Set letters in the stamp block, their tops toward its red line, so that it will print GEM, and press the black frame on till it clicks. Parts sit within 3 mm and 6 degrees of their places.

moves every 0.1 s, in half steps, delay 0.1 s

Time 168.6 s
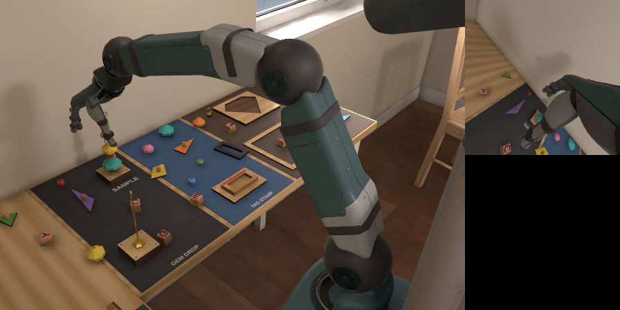C534 R421632469500600501416500554096t515488623i521606624m504606625e520566408

hold
Rm500498500
Ri498500500m500481499
Ri496500500m500456485
Ri495500500m501444462
Rm502457456
Ri498500500m502480467
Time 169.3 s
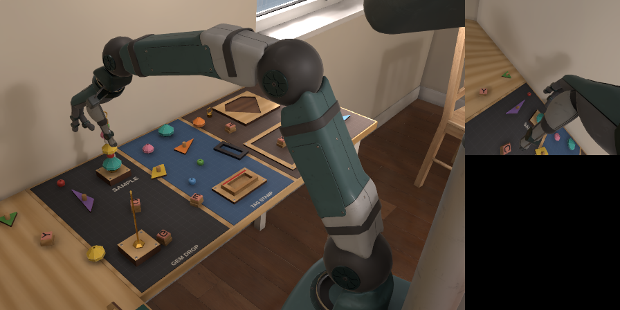C534 R421632469500600501416500554077t515488623i517605624m505554601e520566408

Rm501495486
Rm501498493
Rt500501500i499499500m500500495
R515500507500502500500t500511501i499489501
R537502515500506500500t500514501
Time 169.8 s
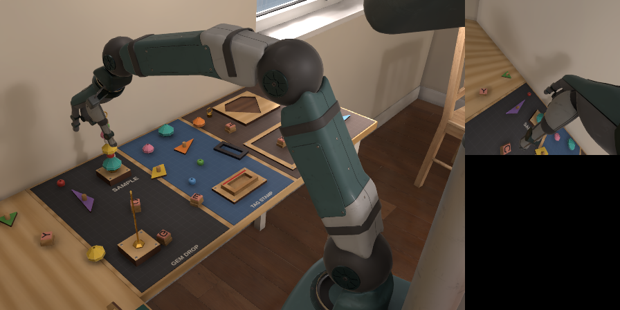C534 R421632469500600501416500554070t515489623i515604624m506543575e520566408

R570504532500512500500t500515501i500485501
R597508544500518500500t500513500i500487500
R619510555500522500500t500513500i500487500
R631510559501524498500t500503500i500499500
R634510560501526498500t500507500i500495500m500500499
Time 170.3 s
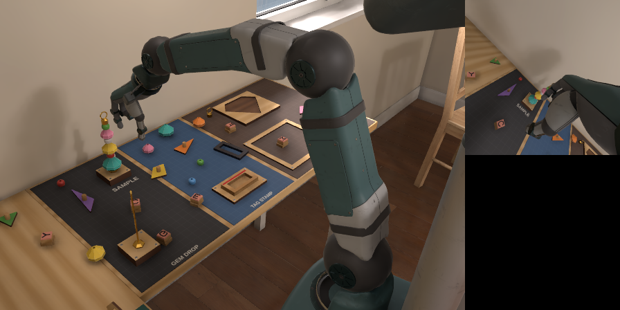C534 R443633479500600501425500566038t515510624i515583625m506543574e530561406

R634510562501526498500t500504500i500496500m500500501
R635510564501528498500t500504500i500495500m500500501
R635510564501530498500t500499500m500500501
R638510563501530498500t500505500i501494500m500500498
R638508563501530498500t500499500i500499500m500500499
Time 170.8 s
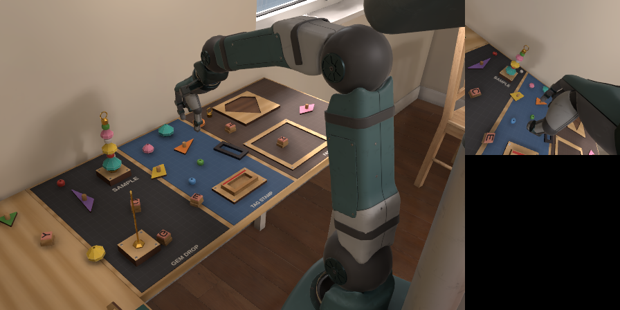C534 R476636494501600501443500582033t515513624i515579625m506543575e542558402

R639510565501530498500t500505500i500495500m500500499
R639510565501530498500t500499500i500502500m500500501
R636510562501530498500i500502500
R631510559501528498500t500499500
R612508551501524498500
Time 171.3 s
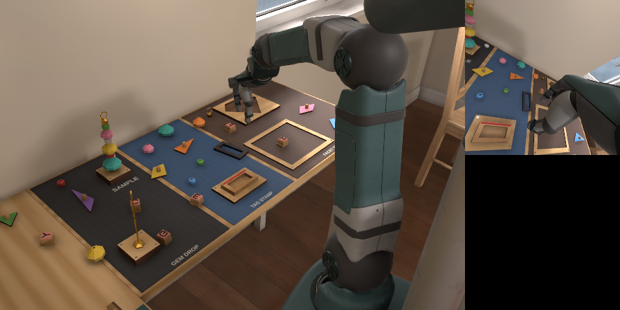C534 R510639509501600501468500595030t515515624i515577625m506543574e547558402

R585504538501518498500
R550502521501510498500
R524502509
hold
hold
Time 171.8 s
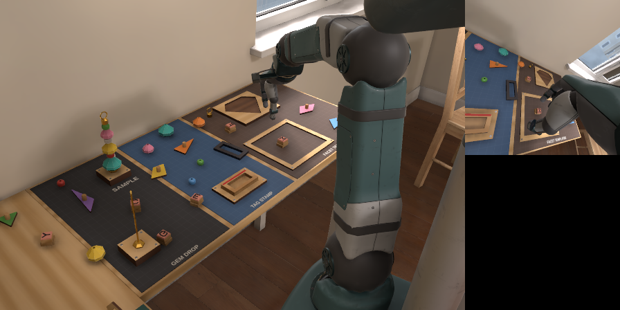C534 R524640515502600500478500598030t515515624i515578625m506543574e549558406

hold
hold
R507512511502510507500
R514526523504522516500
R522546536507538525500
R530560547510548535500
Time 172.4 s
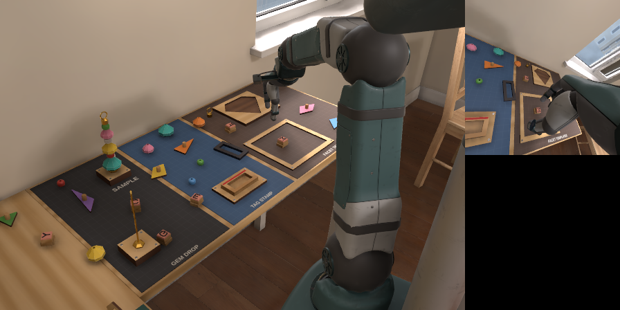C534 R526643519496600502489497599030t515515624i515578625m506543574e549559409

R536572555512554541500
R539576558514556544500
R539578558515554546500
R539580558516554549500
R538578555516550549500
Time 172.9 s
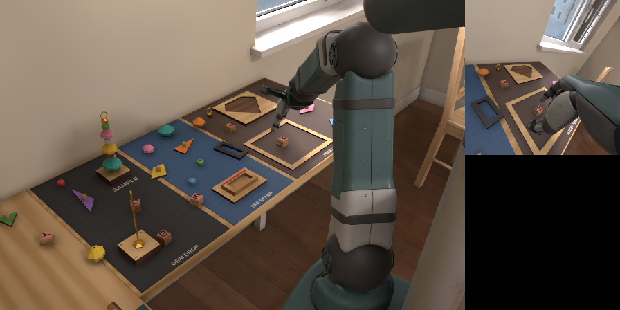C534 R533661534464591523538492592030t515515624i515578625m506543574e550566426

R535572550516544545500
R528556538512532535500
R522538525509522524500
R512518514
R505506506503504503500
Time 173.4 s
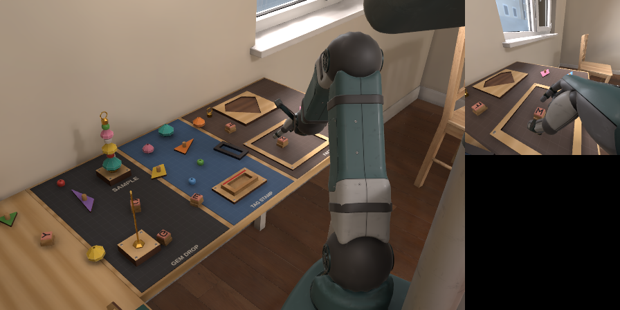C534 R539675544448574544564500576030t515515624i515578625m506543574e551573438

hold
R501500498500500500500
R502502501t500506500i500495500
R506520514
R509538526500502500500i500495500
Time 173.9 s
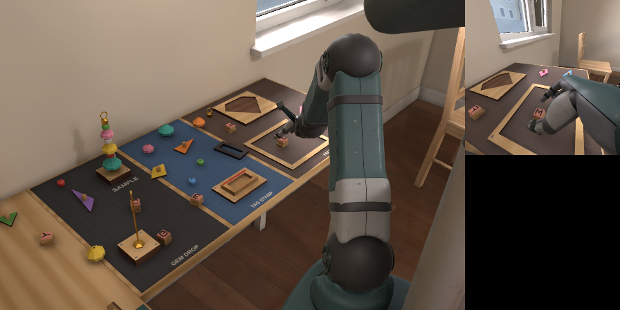C534 R540676545448572545566500575029t515516625i515577625m506543574e551574439

R508548523t500505500i500495500
R505544512t500504500i500495500
R503526505t500504500i500495500
R502510501t500504500i500495500
Rt500505500i500495500
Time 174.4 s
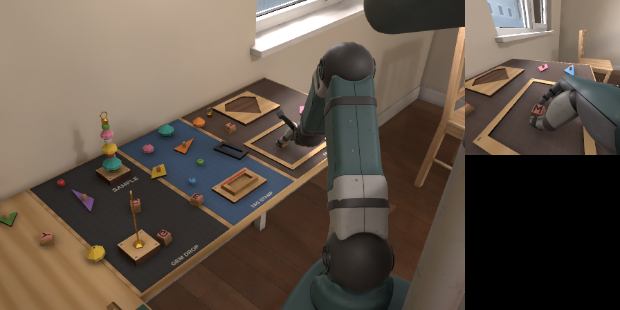C534 R541685549448572546566500575018t515524625i515570626m506543574e552581447

Rt500505500i500495500
Rt500505500i500495500
Rt500502500i500494500
Rt500503499i500496499m500500499
R500500500499498498500t500504498m500500497
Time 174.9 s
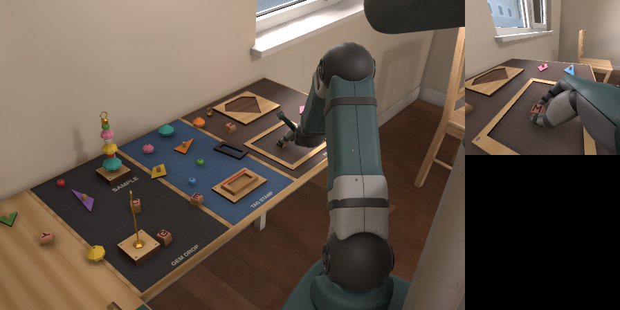C534 R541686549448572546566500575011t516528625i515564626m506543574e552581447

R499500502490490486500
R498498506478480475500m500500497
R498496508472468462500m500500497
R498496508471460458500
R496496505478460462500
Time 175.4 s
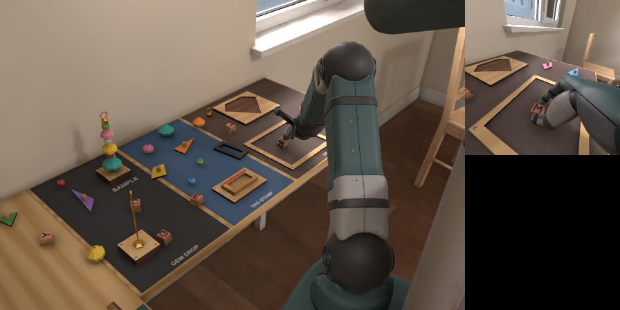C534 R541686549456585530556500583010t516528624i515564626m506544571e552580446

R497498503486466471500
R498500501493480483500
R500500500
hold
hold
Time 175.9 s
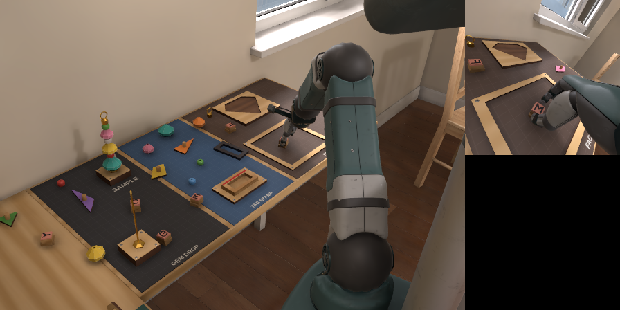C534 R541686549472595510535500594010t516529624i515564626m506544569e551581447

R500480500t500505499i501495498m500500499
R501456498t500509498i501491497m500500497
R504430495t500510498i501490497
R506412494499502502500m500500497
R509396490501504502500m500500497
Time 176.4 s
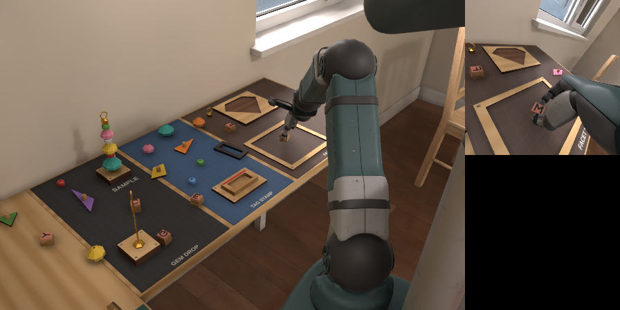C534 R542678549472595510535500594009t515529624i515563625m506544567e551578443

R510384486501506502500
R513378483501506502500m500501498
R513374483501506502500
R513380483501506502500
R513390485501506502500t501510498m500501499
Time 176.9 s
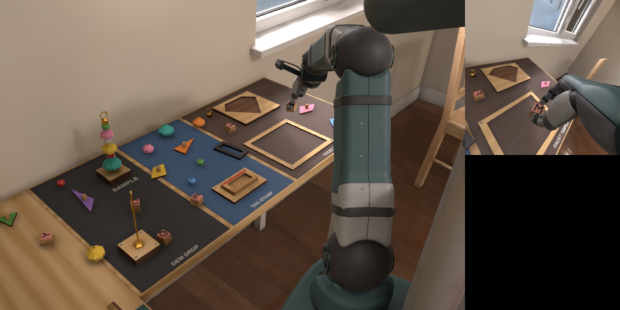C534 R545645545470594513540500592003t515534623i516559624m506545564e553566426

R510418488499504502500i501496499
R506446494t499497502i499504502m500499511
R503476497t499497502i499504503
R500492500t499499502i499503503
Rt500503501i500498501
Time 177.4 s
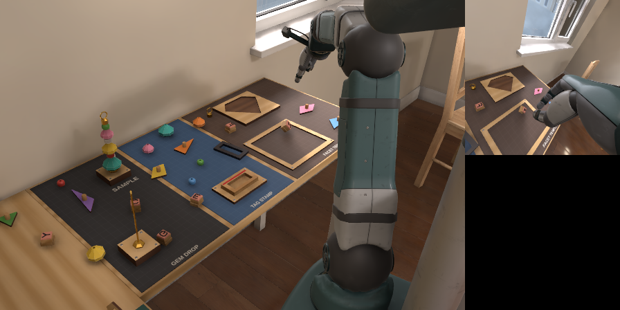C534 R547629543469594514542500591000t515536624i516558625m507544573e553563421

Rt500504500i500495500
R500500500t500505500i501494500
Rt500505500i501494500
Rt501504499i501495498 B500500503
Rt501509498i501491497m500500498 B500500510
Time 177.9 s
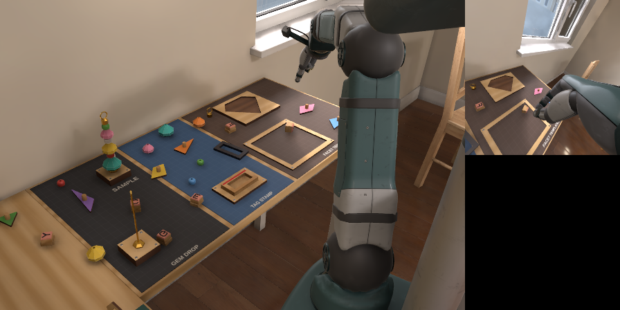C534 R547629543469594514542500591000t515540625i516553626m506544574e553563421

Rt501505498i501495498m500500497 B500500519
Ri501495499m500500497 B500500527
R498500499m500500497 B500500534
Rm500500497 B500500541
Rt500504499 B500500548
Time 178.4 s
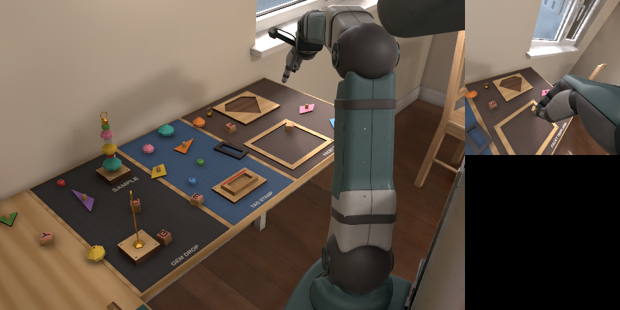C534 R535629541468594512535500594000t515541624i517553626m506544571e550563420

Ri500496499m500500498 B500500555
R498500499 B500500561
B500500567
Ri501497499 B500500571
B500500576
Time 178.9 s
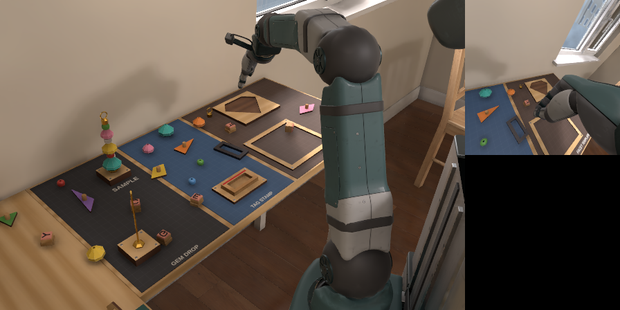C534 R502629532467594505515500599000t515540625i517552626m506544568e542563416

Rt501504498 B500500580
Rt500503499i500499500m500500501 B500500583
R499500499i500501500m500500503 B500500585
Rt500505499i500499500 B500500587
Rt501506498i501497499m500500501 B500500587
